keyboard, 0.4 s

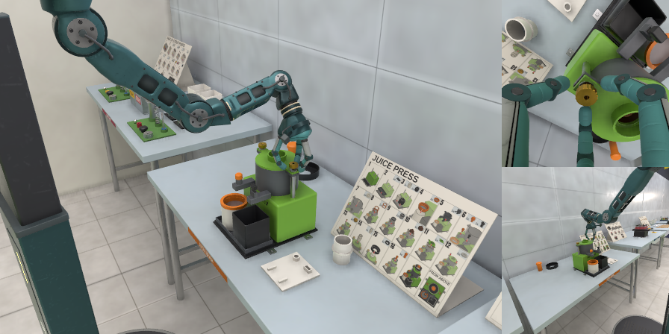R 115 592 1141, 0 100 0, -62 0 79, 44, tips 0 -31 152, 27 15 152, -26 15 152. Base. Camera 860, -1 46 89, 100 2 0

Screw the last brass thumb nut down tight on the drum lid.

> d20 s18
